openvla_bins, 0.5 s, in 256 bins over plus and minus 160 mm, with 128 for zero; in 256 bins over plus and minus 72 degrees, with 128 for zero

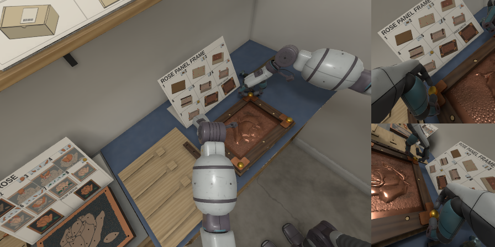R 349 -155 935, 12 51 85, -99 6 11, 14, tips 24 34 133, 26 83 135, 8 54 93. L 92 44 861, 16 48 86, 46 74 -49, 14, tips 24 -34 133, 26 -83 136, 9 -54 93. Base. Camera 1607, -16 -52 -84

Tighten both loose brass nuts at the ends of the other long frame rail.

127 129 128 115 86 61 24 128 131 128 128 126 129 128 128 128 129 130 126 114 86 61 28 128 128 128 128 131 128 128 128 128 128 128 128
